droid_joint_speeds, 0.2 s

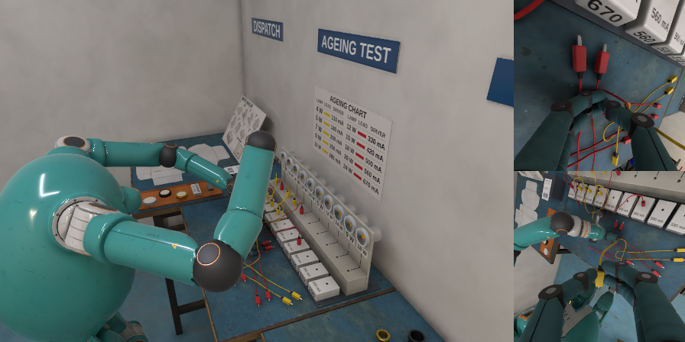R joints 72 80 -29 108 116 -86 126, 443 -212 307, 10 52 -85, 26 -84 -48, 6, tips 0 -11 145, 12 11 146, -12 12 146. L joints 87 24 -79 70 -84 51 -36, 507 -120 13, -2 -51 -86, -4 -86 51, 0, tips 0 5 145, 12 0 145, -12 0 145. Torso joints 461. Base. Camera 36 -984 824, 44 78 -45, 86 -51 -3

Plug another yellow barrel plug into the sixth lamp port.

[0.13, 0.11, 0.33, -0.35, 0.44, -0.09, -0.13, 1.00, 0.000, 0.000, 0.000, 0.000, 0.000, 0.000, 0.000, 0.000, 0.000, 0.00, 0.00, 0.00, 0.00, 0.00, 0.00, 0.00, 1.00, 0.000, 0.000, 0.000, 0.000, 0.000, 0.000, 0.000, 0.000, 0.000, 0.000, 0.000, 0.000, 0.00]
